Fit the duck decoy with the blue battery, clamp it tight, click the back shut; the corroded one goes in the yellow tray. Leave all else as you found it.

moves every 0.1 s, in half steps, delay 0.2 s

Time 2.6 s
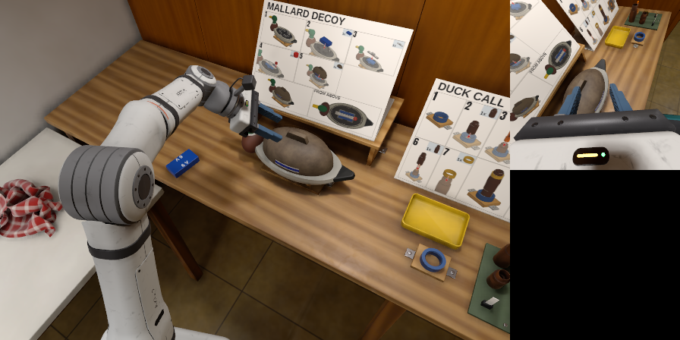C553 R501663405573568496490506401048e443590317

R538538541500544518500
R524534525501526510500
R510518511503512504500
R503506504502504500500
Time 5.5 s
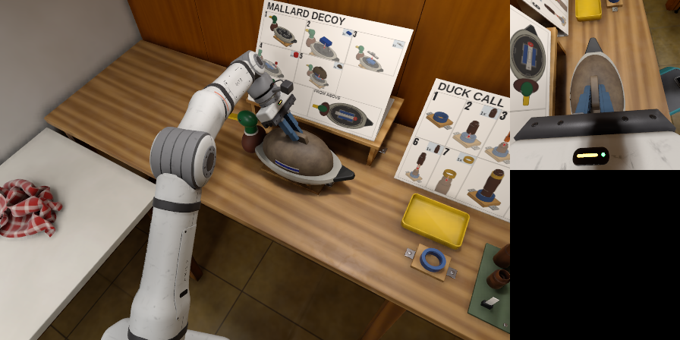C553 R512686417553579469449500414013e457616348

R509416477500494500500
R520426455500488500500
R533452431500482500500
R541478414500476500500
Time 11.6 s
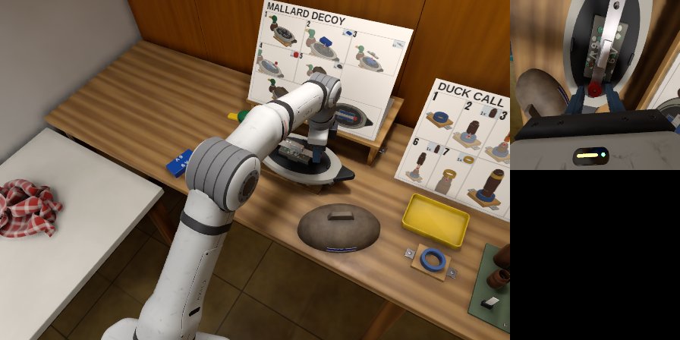C553 R525697409500600500522500598038e476611334

hold
hold
hold
hold
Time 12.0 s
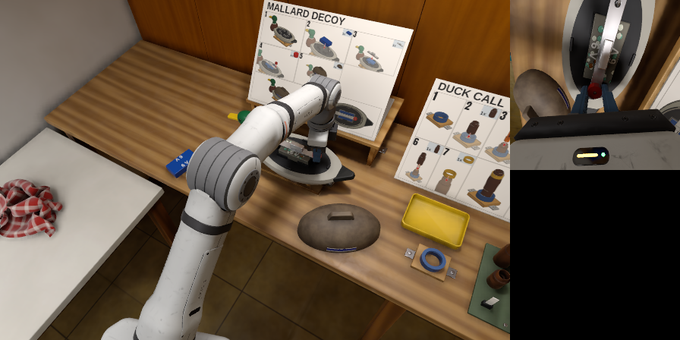C553 R525698409500600499522500598023e476611334

R500498500502454500500
R500498500502410500500
R500498500500392500500
R500498500500392500500
R500498500500392500500
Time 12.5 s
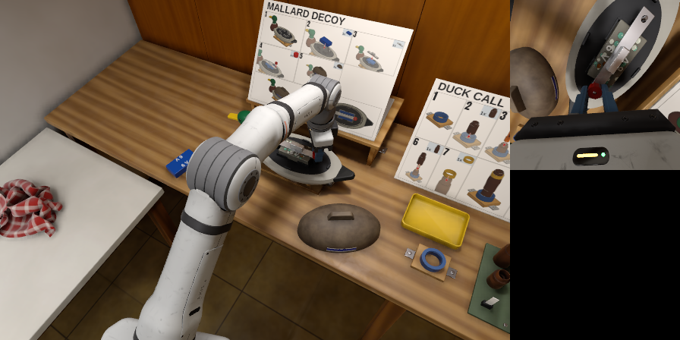C553 R525698409500600500480500598023e476611334

R500498498500392500500
R502498498500390500500
R502498498500390500500
R502498498500392500500
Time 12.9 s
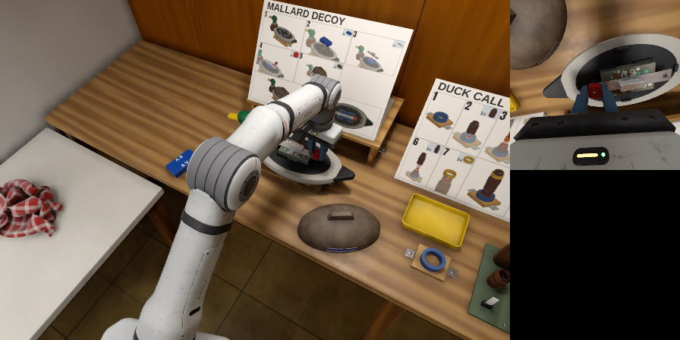C553 R524698409500600500415500553023e476611334

R502498498500392500500
R502498498502392500500
R502498498502392500500
R504498497500392500500
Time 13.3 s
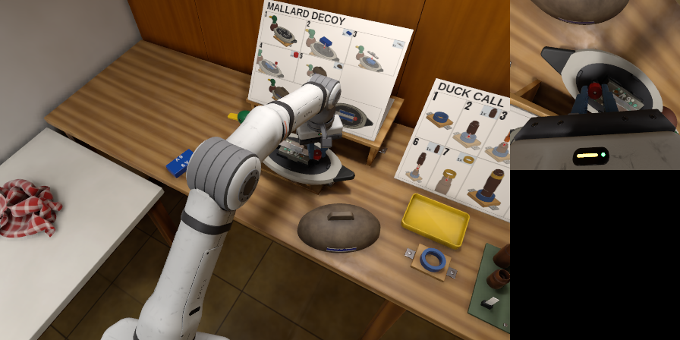C553 R524698409500600500403500475023e476611334

R504498497500392498500
R504498497500392498500
R504498497500390498500
R504498499500390498500
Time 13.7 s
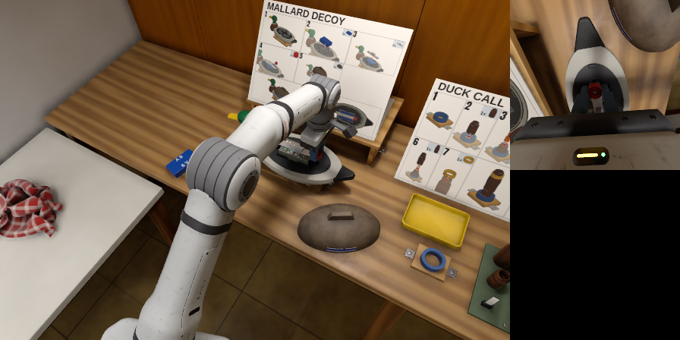C553 R524698409500600500451499413023e476611334

R504498499502392500500
R504498499502392500500
R504498499502398498500
R504500499502436498500
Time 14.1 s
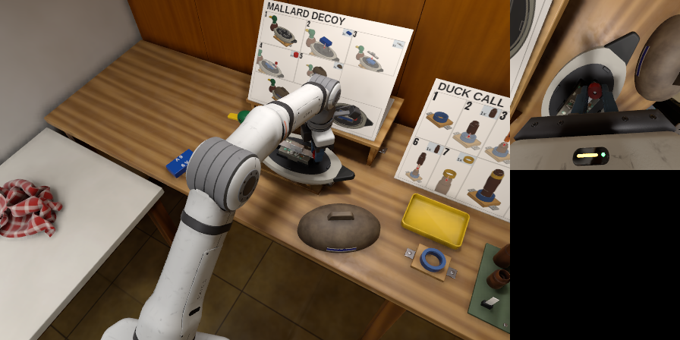C553 R524698409499600499530500405023e476611334

hold
hold
hold
R504500501502500500510
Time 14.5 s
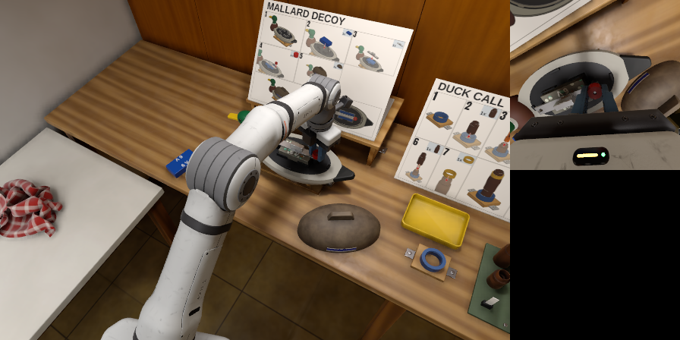C553 R524698409500600499564500423023e476611334

R504500501502500500509
R502500500
hold
R500498500500528500500
R500500500500574500500
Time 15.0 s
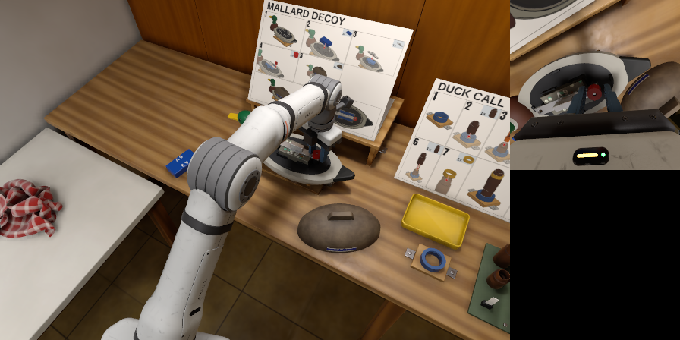C553 R525698409500600500564500423032e476611334

R500500500500606500500
R500498500500616500500
R500500500500618500500
R500500500500620500500
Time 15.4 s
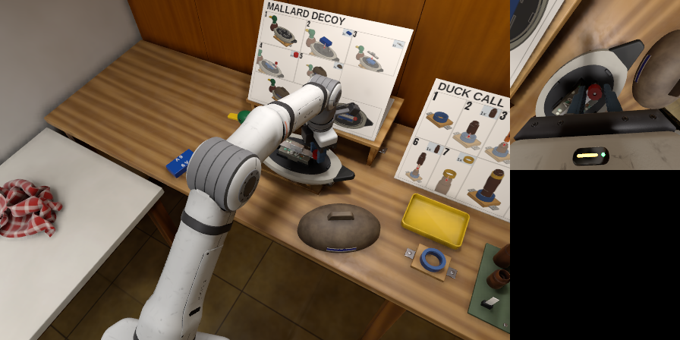C553 R525698409500600500522500403032e476611334

R498500498500620500500
R500498498500618502500
R500500500500618502500
R500500500500618500500
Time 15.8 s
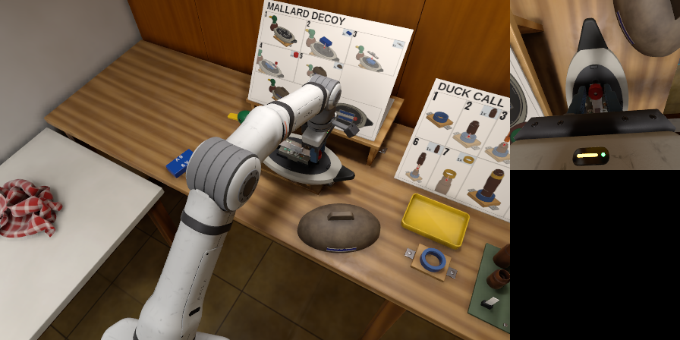C553 R525698409500600500439500421032e476611334

R500500500500618500500
R500498500500618502500
R500500500500618502500
R500500500500618500500
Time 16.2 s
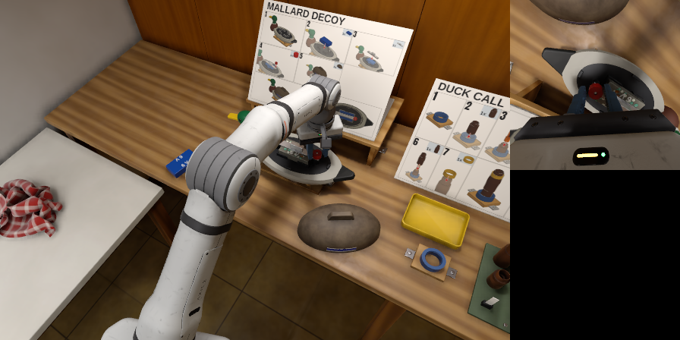C553 R525698409500600500400500497032e476611334

R500498498500618500500
R500498498500618502500
R500500500500620502500
R500500500500620500500
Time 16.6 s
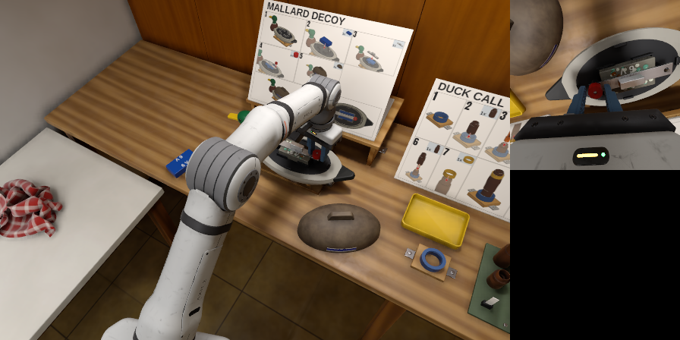C553 R525698409500600500434500575032e476611334

R500500500500618500500
R500500500500618500500
R500500500500618500500
R500500500500618500500
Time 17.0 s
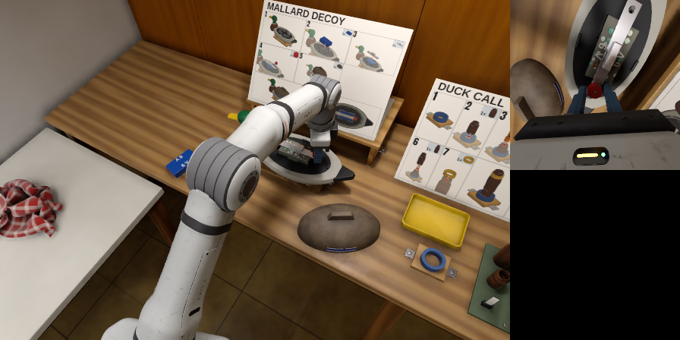C553 R525698409500600500517500599032e476611334

R500498500500618500500
R500498500502618500500
R500500500502606500500
R500500498500586500500
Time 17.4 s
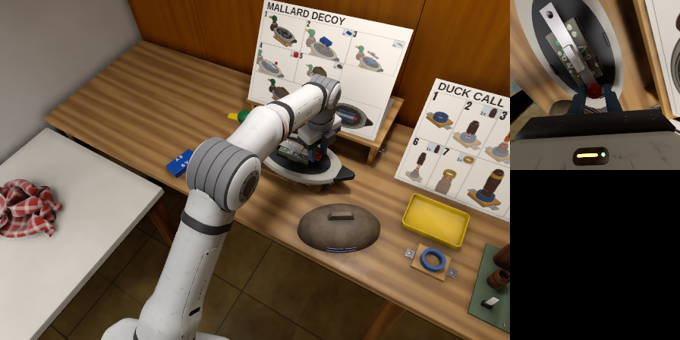C553 R525698409500600500587500549032e476611334

R500500500500564500500
R500500500500542500500
R498498500500524500481
R500500500500510500500
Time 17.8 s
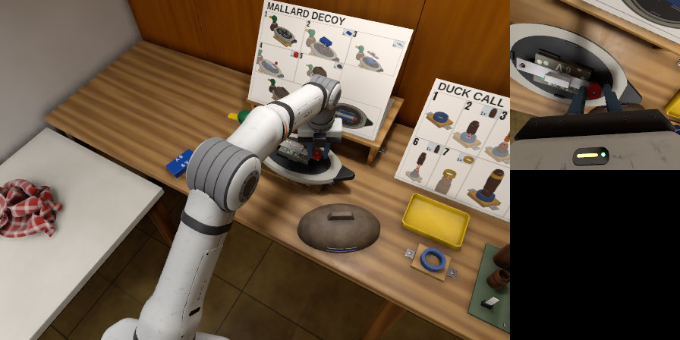C553 R525698409500600500599500486032e476611334

R500500500
hold
R502500498500500500500
hold
